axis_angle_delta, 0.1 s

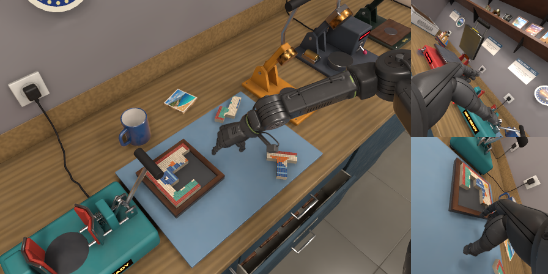R 526 -331 929, 11 -17 -98, 87 50 1, 46, tips 13 -1 105, 13 79 105, 6 36 62, -8 34 56, -18 33 50. L 456 240 1162, 60 -80 -3, -80 -59 -8, 81, tips 13 10 103, 18 -89 104, 3 -89 105, -11 -90 102, -24 -88 86. Base. Camera 375 203 1700, 23 -57 -79, -93 -37 -1

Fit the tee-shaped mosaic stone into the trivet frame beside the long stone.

right position: -2.8 -1.3 -0.1; rotation: -0.15 -0.06 0.99 11.7; gripper: 4.6; thumb: 0.0 0.0 0.0; index: 0.0 0.0 0.0; middle: 0.0 0.0 0.0; ring: 0.0 0.0 0.0; little: 0.0 -0.1 -0.1
left position: 0.0 0.0 0.0
base: 0.0 0.0 0.0
